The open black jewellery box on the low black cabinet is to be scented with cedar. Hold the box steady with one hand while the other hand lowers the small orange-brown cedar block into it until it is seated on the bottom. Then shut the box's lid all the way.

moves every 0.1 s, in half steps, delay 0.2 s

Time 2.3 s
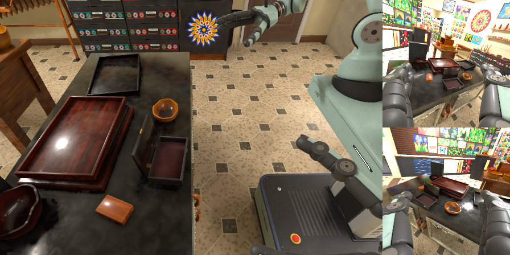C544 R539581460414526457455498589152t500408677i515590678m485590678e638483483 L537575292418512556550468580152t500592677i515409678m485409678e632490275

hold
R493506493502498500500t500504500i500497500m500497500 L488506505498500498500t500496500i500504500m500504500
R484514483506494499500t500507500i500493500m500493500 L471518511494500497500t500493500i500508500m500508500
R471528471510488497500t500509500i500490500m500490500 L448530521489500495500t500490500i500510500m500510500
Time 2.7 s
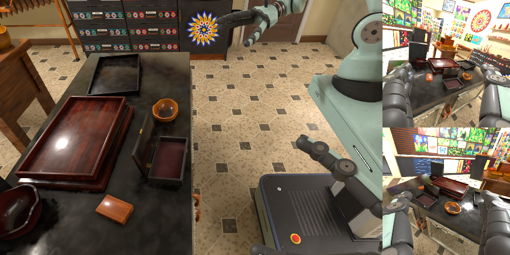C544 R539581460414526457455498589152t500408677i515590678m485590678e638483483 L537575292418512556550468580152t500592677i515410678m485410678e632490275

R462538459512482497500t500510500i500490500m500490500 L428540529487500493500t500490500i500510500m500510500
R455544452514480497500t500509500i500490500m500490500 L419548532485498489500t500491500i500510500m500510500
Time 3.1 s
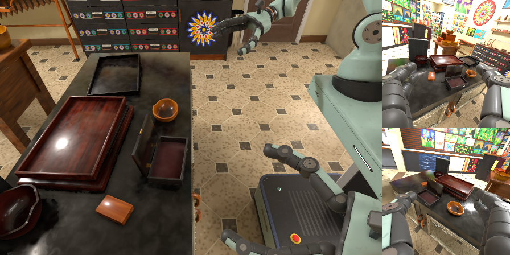C544 R533587453419531450446493584134t500421677i515578679m485578679e631486486 L525583297419519555549472582134t500579677i515423678m485423678e626492274

R451546446518478494500t500506500i500490500m500490500 L415550534481498490500t500494500i500510500m500510500
R451548448518478494500t500507500i500495500m500495500 L415550534483498490500t500493500i500511500m500511500
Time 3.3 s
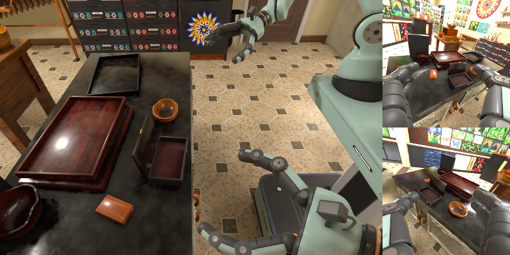C544 R527592447423535446440488579123t500425677i515571678m485571678e624489488 L516588300419525554548476584123t500575677i515429678m485429678e619494274

R451548448516478497500t500508500i500495500m500495500 L415550534483496490500t500493500i500511500m500511500
R451548446516480497500t500508500i500495500m500495500 L413550534481496490500t500492500i500511500m500511500
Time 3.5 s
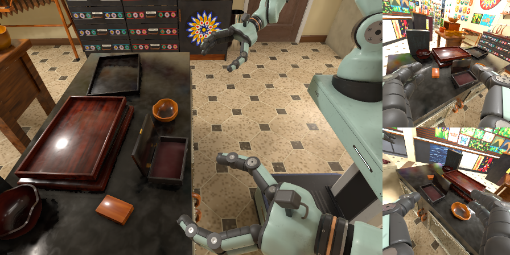C544 R522597441428540443433485573114t500429677i515565678m485565678e617492488 L507594304420532552547479586113t500571677i515435678m485435678e613497276

R451548446518480496500t500500501i500499500m500499500 L413550534481498490500t500492500i500504500m500504500
R451548446518480496500t500501500i500496500m500496500 L415550534481498490500t500492500i500505500m500505500
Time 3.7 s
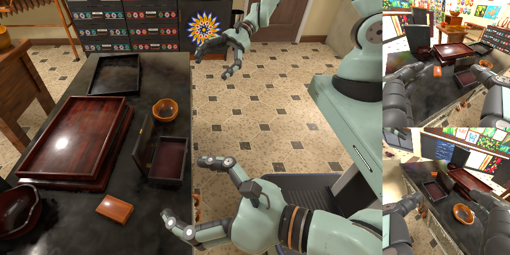C544 R517603435434544439427481566106t500434677i515563678m485563678e610495488 L498599308421538549546483587102t500567677i515442678m485442678e606500277

R453550448516480497500t500499500i500498500m500498500 L415552532483498490500t500491500i500504500m500504500
R453554450516480497500t500503499 L417554532483498490500t500502500i500501500m500501500
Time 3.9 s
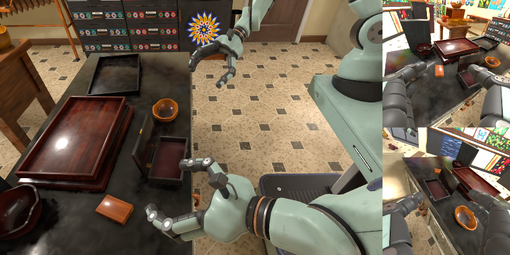C544 R512608430439549437422478559104t500435677i515561678m485561678e602499487 L489605311423544546546487588093t500561677i515446678m485446678e598503281

R455558452516482497500t500502500i500498500m500498500 L417558532483498492500t500499500i500504500m500504500
R458560454516482497500t500507500i500494500m500494500 L421562532483498492500t500501500i500501500m500501500
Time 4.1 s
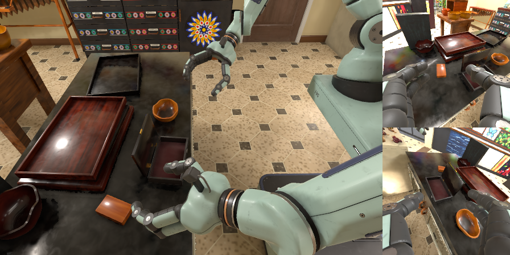C544 R507614424445553436418476552102t500435677i515559678m485559678e595503485 L480610315424549543545490589086t500556677i515448678m485448678e591507284

R460562458514484497500t500502500i500499500m500499500 L424566529483498492500t500496500
R462564459512484497500t500502500i500501500m500501500 L426570527483498494500t500496500
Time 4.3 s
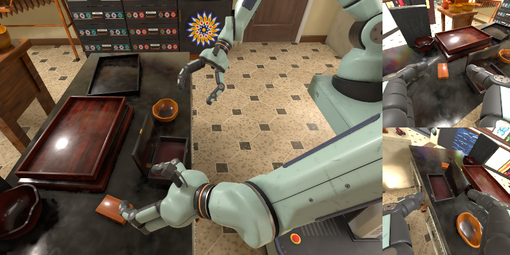C544 R502620419450557435414475544099t500437677i515558678m485558678e588507482 L471617318426554540545494589086t500558677i515449678m485449678e584512288

R464568459512484497500i500503500m500503500 L430576527485498493500
R466568463512486497500 L434578524487498493500t500500499i500501500m500501500
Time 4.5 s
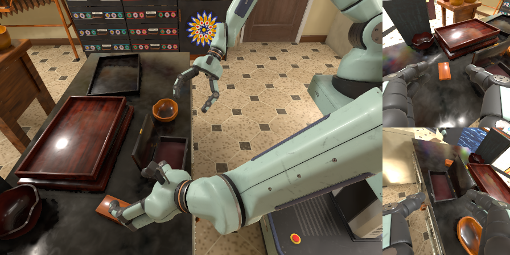C544 R498627414455561435411474538094t500440677i515556678m485556678e581512478 L463624321428558537544498590084t500556677i515450678m485450678e577518293

R471564469512488499500 L440576522487498493500t500496499i500504499m500504499
R478552476508492499500 L450564519489498495500t500499500i500500499m500500499
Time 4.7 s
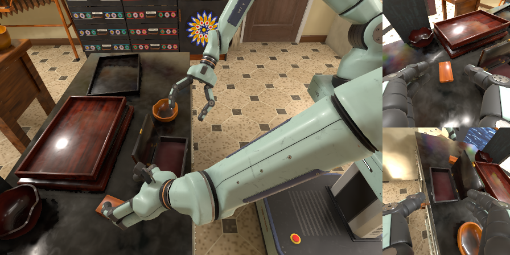C544 R494635410460564435409474531096t500440677i515558678m485558678e575518474 L456632324429562534544501590082t500554677i515450678m485450678e570525297

R482540482506494499500 L463548514492498497500t500498500i500501500m500501500
R489522489 L478530506494498499500i500498500m500498500
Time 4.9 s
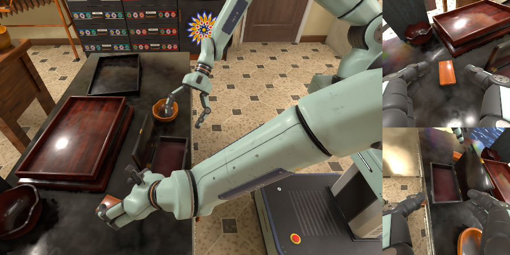C544 R492641407463567436407473526096t500440677i515559678m485559678e570523470 L450640327431565531544504590079t500553676i515452678m485452678e565533302

R497508494 L490512501
hold
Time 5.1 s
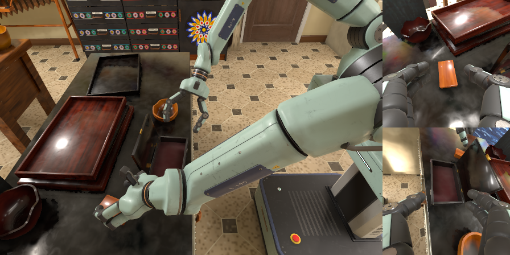C544 R490645405464568436407473523096t500440677i515559678m485559678e567527467 L447645328431567529544505590079t500553677i515451678m485451678e562538306

hold
hold
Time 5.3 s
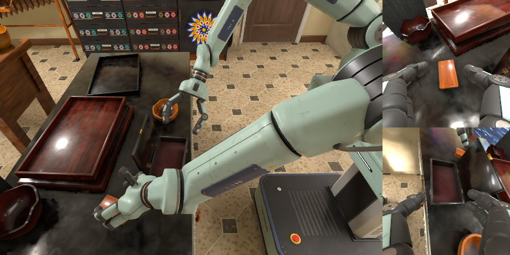C544 R490646405464568436407473524096t500440677i515559678m485559678e566527466 L446646328431567529543506590079t500552677i515450678m485450678e561540307

hold
R495512494 L488518505
R491528487 L479538508
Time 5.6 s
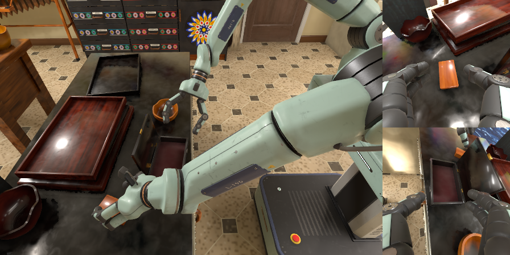C544 R490646405464568436407473524096t500440677i515559678m485559678e566527466 L446646328431567528543506590080t500552677i515450678m485450678e561540307

R488538483 L473554511
R490538483 L473552509
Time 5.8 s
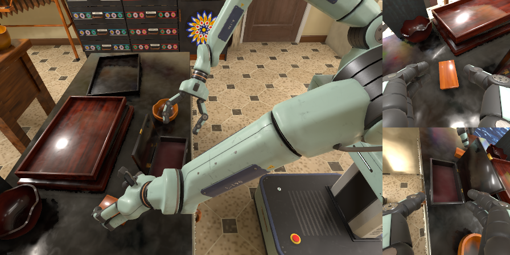C544 R490646405464568436407473524096t500440677i515559678m485559678e565528466 L446647328431567528543506590080t500552677i515450678m485450678e560542307

R493534485 L481546508
R493532489 L486540505
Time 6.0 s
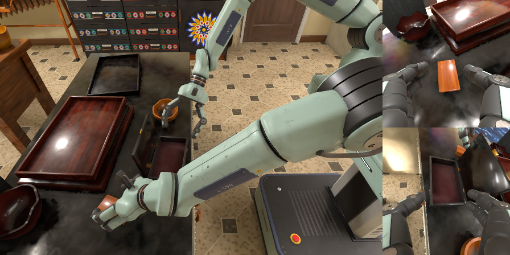C544 R488651403464568436407473524096t500440677i515559678m485559678e563532465 L443653329432567528543506590080t500552677i515450678m485450678e558548309

R493526493 L490534503
R495520494 L492528501
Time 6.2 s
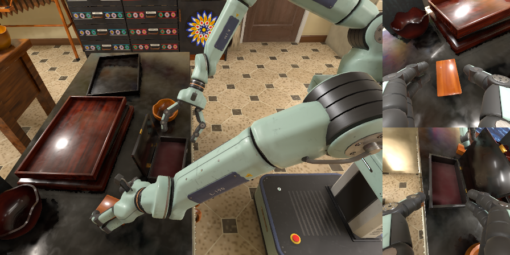C544 R488654401464568436407473524096t500440677i515559678m485559678e562535465 L441658330432567529543506590080t500552677i515450678m485450678e556554311

R498512496 L496516500
hold
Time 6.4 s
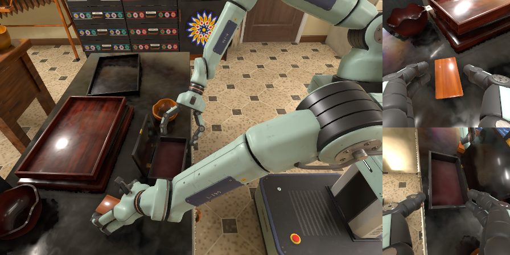C544 R487657400464568436407473524096t500440677i515559678m485559678e561538464 L439662331431567529543506590080t500552677i515450678m485450678e555558312

hold
hold
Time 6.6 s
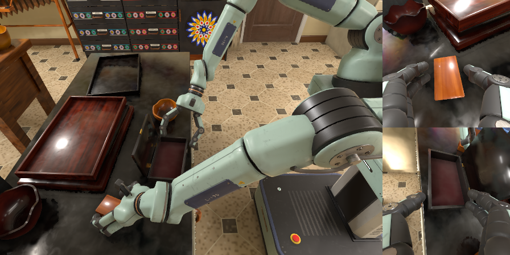C544 R487659400464568436407473524096t500440677i515559678m485559678e560540464 L439664331431567528543506590080t500552677i515450678m485450678e555560312

R500502500t500502500i500498500m500498500 L500502500t500498500i500502500m500502500
R500506500t500505500i500495500m500495500 L500504500t500495500i500505500m500505500
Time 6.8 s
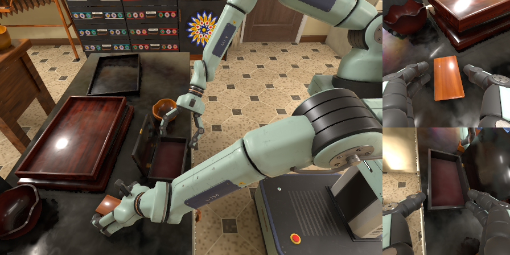C544 R486659400464568436407473524096t500440677i515559678m485559678e560540464 L439664331431567528543506590080t500552677i515450678m485450678e555560312

R500510500i500495500m500495500 Lt500492500i500509500m500509500
R500514500i500495500m500495500 Lt500490500i500511500m500511500
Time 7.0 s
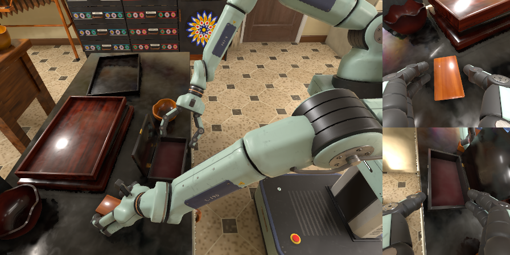C544 R486659400464568436407473524095t500441677i515558678m485558678e560540464 L439664331431567528543506590078t500551677i515451678m485451678e555560312

R502514502t500502500i500496500m500494500 Lt500489500i500511500m500511500
R502514502t500502500 Lt500488500i500511500m500511500
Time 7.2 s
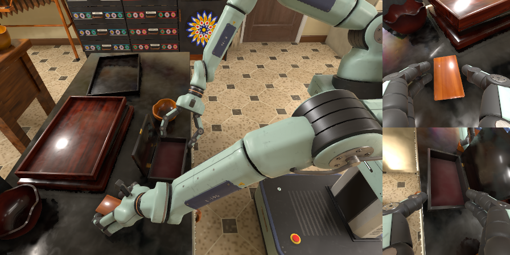C544 R486659400463568436407472524089t500444677i515554678m485557678e560541465 L439664331431567528543506590067t500546677i515456678m485456678e555561312

R502514502t500497500 Lt500496500i500506500m500506500
Rt500499500m500499501 Lt500497499i500500499m500503500
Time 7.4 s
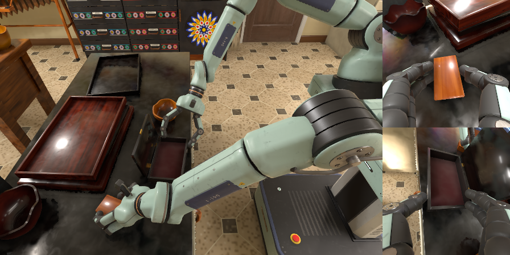C544 R486660400463567436407471524088t500444677i515552678m485557677e560541466 L439664331431567528543506590055t500540677i515463678m485462678e555561312

Rt500505500i500496500m500495501 Lt500493497i500501499m500507498
Rt500511500i500493500m500491501 Lt500489497i500504499m500509498
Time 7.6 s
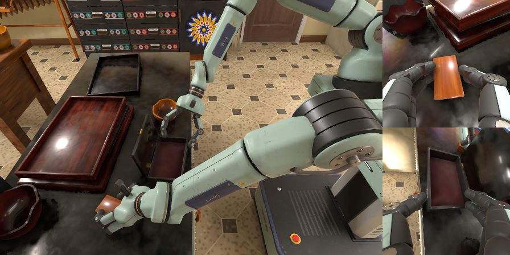C544 R486660400463567436407471524088t500443677i515551678m485557677e560541466 L439664331431567528543506590052t500539677i515467678m485462678e555561312

Rt500514499i500491499m500488500
Rt500512499 L500498500t500489498i500505499m500513498
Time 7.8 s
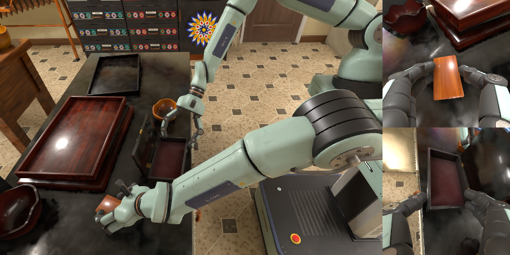C544 R486660400462567436407470523086t500445677i515550678m485557677e560541466 L439664331431567528543506590052t500538676i515467677m485461678e555561312

Rt500513498i500494499m500486500 L502476500t500489498
Rt500510499i500498500m500487500 L506450497i500503499m500515497
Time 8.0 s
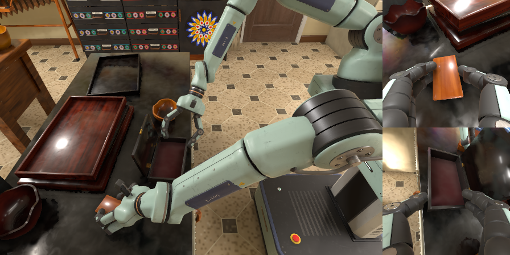C544 R486660400462567436407470523081t500447677i515544677m485558677e560541466 L439664331431567528543506590049t500537676i515470677m485461678e555561312

Rt500507500i500501501m500489501 L514426499i500502500
Rt500505500i500504501m500490501 L522420500500498500500
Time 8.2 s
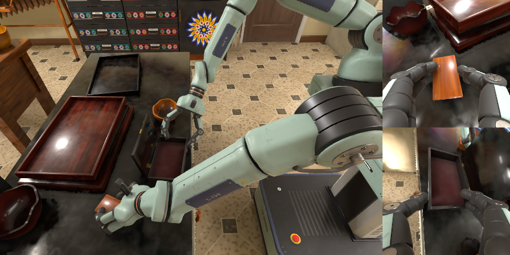C544 R486660400462567436407470523080t500448676i515541677m485559677e560541466 L439661330431567528543506590048t500536676i515472676m485460678e555559312

Rt500504500i500504501m500491501 L531434505500496500500
Rt500503500i500504500m500492501 L537460509500496498500
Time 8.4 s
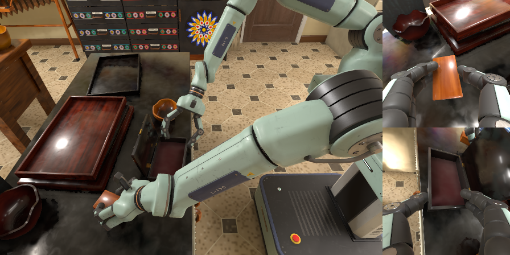C544 R486660400462567436407470523080t500447677i515542678m485559677e560541466 L441653330431567528543507590047t500536676i515473676m485460678e557552311

Rt500502500m500493501 L539476510502496498500e518448500
Rt500504500m500492501 L539478512502494500500e515444533
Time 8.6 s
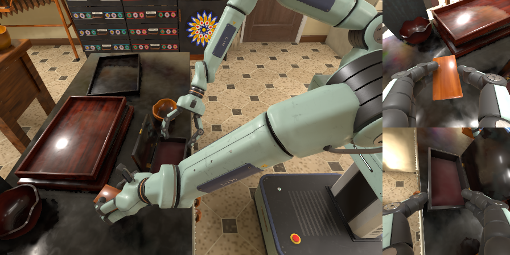C544 R486660400462567436407470523082t500447677i515544678m485558677e560541466 L445646331430566527541507591047t500536676i515473676m485460678e559543308

Rt500507500i500498500m500490501 L546482516500494500500e514444559
Rt500510499i500495499m500488500 L554492517500492498500
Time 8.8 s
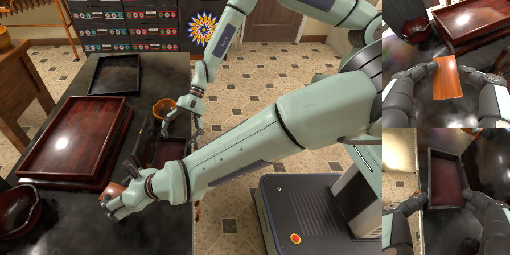C544 R486660400462567436407470523083t500446677i515546678m485558678e560541466 L449644331430567526540506592047t500536676i515473676m485460678e561538307

Rt500511499i500495500m500487500 L558498517500490498500
L562500520500490500500
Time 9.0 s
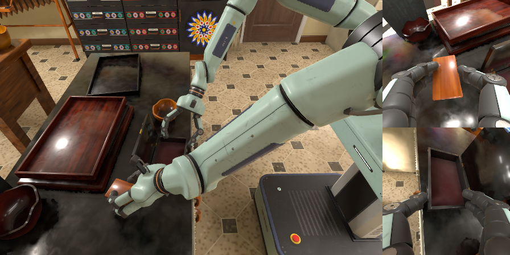C544 R486660400462567436407470523082t500447677i515545678m485558678e560541466 L454642333429566524538506592047t500536676i515473676m485460678e563532313

Rt500508499i500501500m500489500 L573502531498488500500
Rt500505499i500503500m500491500 L584506542498486498500
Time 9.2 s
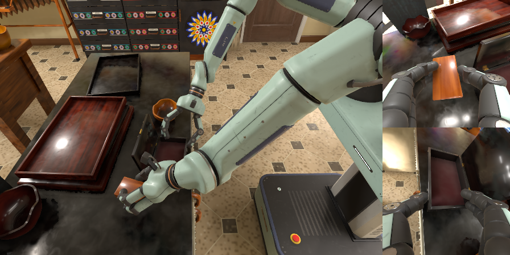C544 R486660400462567436407470523080t500447677i515542678m485558678e560541466 L460642335429567522534506594047t500536676i515474676m485460678e565527321

Rt500503500i500504500m500492501 L580510563500484498500e529476616
Ri500504500 L568516582500484500500e530492624
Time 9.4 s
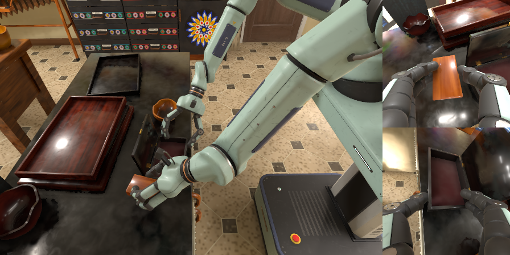C544 R486660400462567436407470523080t500447676i515542678m485558677e560541466 L469642338428566519530506595047t500536676i515474676m485460678e567523331

Rt500502500 L545522598500486500500
Rt500504500i500501500 L526524608498490498500e533528638
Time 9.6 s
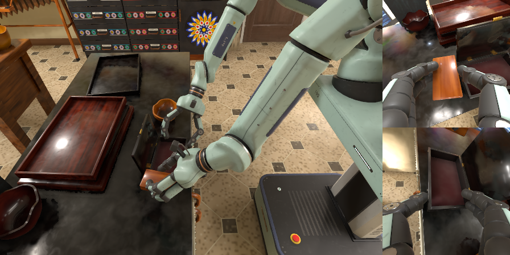C544 R486660400462567436407470523082t500447676i515545678m485558677e560541466 L477643345427567515524506597047t500536676i515474676m485460678e570520343

Rt500507500i500498500m500490500 L508526610500492498500e540546645
Rt500510499i500495500m500488500 L496526607500492500500e545556638
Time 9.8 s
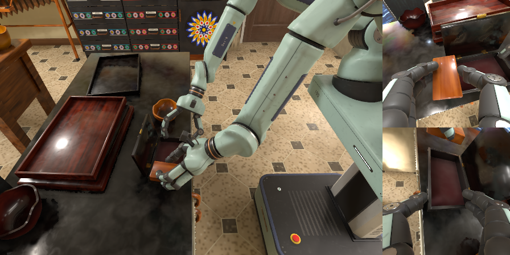C544 R486660400462567436407470523083t500446676i515546678m485558678e560541466 L481645355426566511520506598047t500536676i515474676m485460678e573520356

Rt500511499 L492522589e542554611
Rt500509499i500498500 L494514565498496500500e536542579
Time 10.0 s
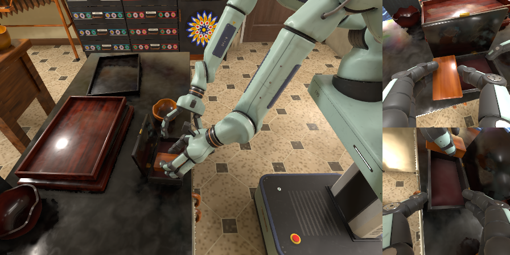C544 R486660400462567436407470523082t500447677i515545678m485558678e560541466 L482647366426567509517506598047t500536676i515474676m485460678e577524371

Rt500506500i500501500m500490500 L497508534e522524544
Rt500504500i500503500m500491500 Le507510515
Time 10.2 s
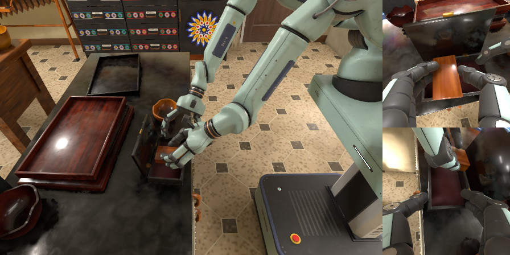C544 R486660400462567436407470523080t500447676i515542678m485558677e560541466 L481649375426567508516506599047t500536676i515474676m485460678e581530383

Rt500503500i500504500m500492500
Rt500503500
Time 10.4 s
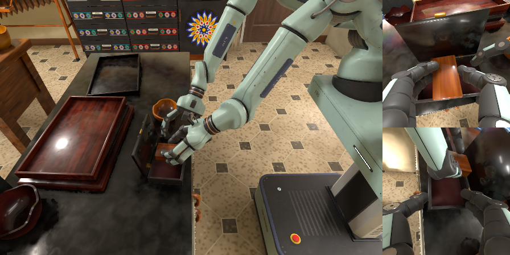C544 R486660400462567436407470523081t500447676i515543678m485558677e560541466 L481650378426567507515507599047t500536676i515474676m485460678e584533388

R502512500t500502500m500493501
Rt500504500m500492501
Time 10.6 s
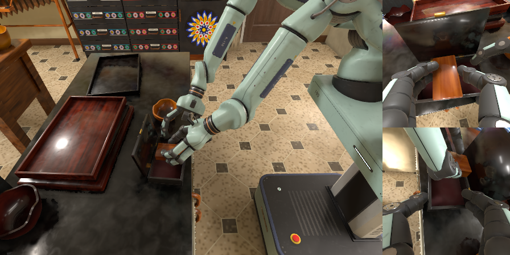C544 R486660400463567436407471523083t500447676i515545678m485558677e560541466 L481650378426567507515507599047t500536676i515474676m485460678e584533388

Rt500506500i500499500m500490501
Rt500508500i500497500m500489501 L498502500
hold
Ri500499500
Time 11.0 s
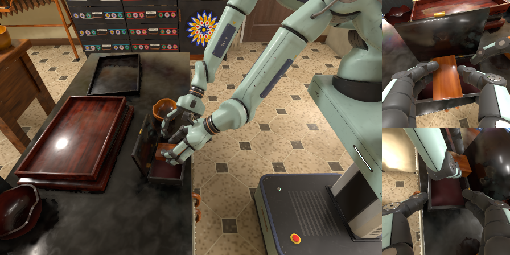C544 R486660400462567436407470523082t500447677i515546678m485558677e560541466 L481650378426567507515507599047t500536676i515474676m485460678e584533388

R500512502t500505499i500501500m500490500
Rt500503499i500502500m500491500
Rt500502500i500503500m500492500 L496504502
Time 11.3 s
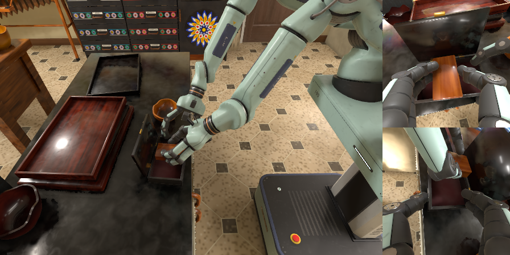C544 R486660400462567436407470523081t500448677i515544678m485559678e560541466 L481650378426567507515507599047t500536676i515474676m485460678e584533388

L491510509498498500500e506522522
L489514513496498500500e511532531
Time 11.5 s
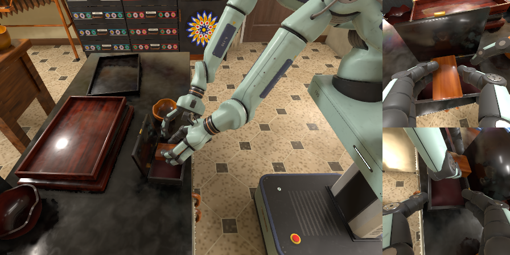C544 R486660400462567436407470523082t500447676i515545678m485558677e560541466 L481650378426567507515507599047t500536676i515474676m485460678e584533388

Rt500506500i500499500m500491501 L491516513e508530525
Rt500509500i500496500m500489501 L495516507498500500500e503524516
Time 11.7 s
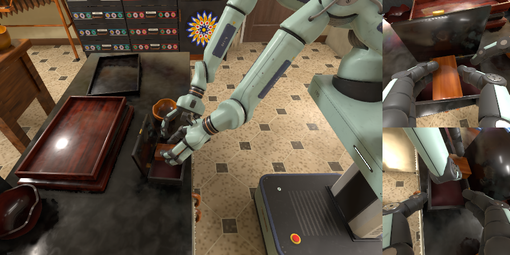C544 R486660400463567436407471523083t500446676i515546678m485558677e560541466 L480652379426567506514507599047t500536676i515474676m485460678e584535390

Rt500510500m500488501 L498518500e501524514
Rt500508499 L500518500e503522514
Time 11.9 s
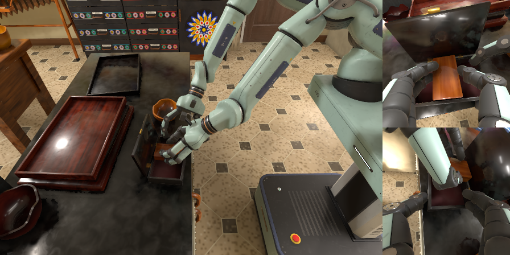C544 R486660400463567436407471523083t500447677i515546678m485558677e560541466 L479653380426567505514508599047t500536676i515474676m485460678e585538392

Rt500506499i500501500m500489500 L500522500e503524514
Rt500504499i500502500m500491500 L498524500e503530516
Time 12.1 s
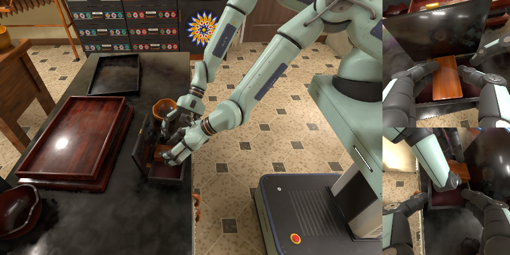C544 R486660400463567436407471523081t500448677i515543678m485559678e560541466 L479655380426567505514509599047t500536676i515474676m485460678e585540394

Rt500503500i500503500 L498528500e504538520
Rt500503500m500492500 L498528500e508536521
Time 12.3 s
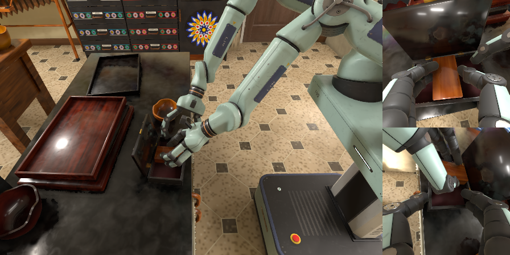C544 R486660400462567436407470523081t500447676i515543678m485559677e560541466 L479657380426567505514509599047t500536676i515474676m485460678e586543395

Rt500502500i500502500 L500524500e506534518
Rt500504500i500501500m500492501 L500516500e505524512
